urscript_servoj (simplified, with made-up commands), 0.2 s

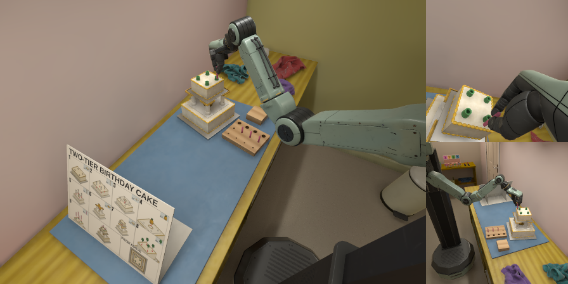R joints -65 47 84 -10 -85 6, 427 683 330, 15 10 -98, 57 80 17, 0, tips 19 45 148, 22 67 150, 8 54 76, -13 51 68. Torso joints 679. Base. Camera -300 294 790, 57 32 -75, 49 -87 -1
servoj([-1.1311, 0.8161, 1.4613, -0.1808, -1.4759, 0.1066])
rq_move(255)
set_thumb([0.019, 0.045, 0.148])
set_index([0.022, 0.067, 0.150])
set_middle([0.008, 0.054, 0.076])
set_ring([-0.013, 0.051, 0.068])
set_torso([0.679])
set_base([0.000, 0.000, 0.0000])

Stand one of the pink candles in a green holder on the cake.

servoj([-1.1502, 0.9398, 1.2579, -0.1814, -1.4356, 0.1417])
set_thumb([0.021, 0.057, 0.144])
set_index([0.024, 0.054, 0.146])
set_ring([-0.013, 0.051, 0.067])
set_base([0.000, 0.000, 0.0001])
